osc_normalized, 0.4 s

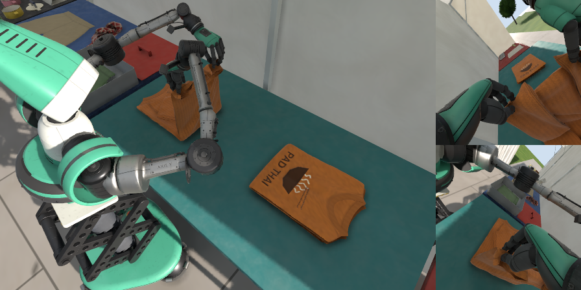R 448 -42 277, 0 0 -100, -11 99 0, 1, tips 15 35 124, 22 51 126, 4 51 127, -13 49 122, -28 49 109. L 654 -13 275, 4 -26 -96, -13 95 -26, 1, tips 18 -42 123, 29 -58 125, 4 -58 126, -12 -54 122, -27 -54 109. Base. Camera 70 -755 902, 39 50 -77, 75 -66 -5

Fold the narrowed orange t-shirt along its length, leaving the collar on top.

[-0.004, 0.033, -0.028, -0.020, -0.004, 0.000, 1.00, 0.000, 0.000, 0.000, 0.000, 0.000, 0.000, 0.000, 0.000, 0.000, 0.000, 0.000, 0.000, 0.000, 0.000, 0.000, -0.005, 0.034, -0.029, 0.000, 0.000, 0.000, 1.00, 0.000, 0.000, 0.000, 0.000, 0.000, 0.000, 0.000, 0.000, 0.000, 0.000, 0.000, 0.000, 0.000, 0.000, 0.000, 0.000, 0.000, 0.000]
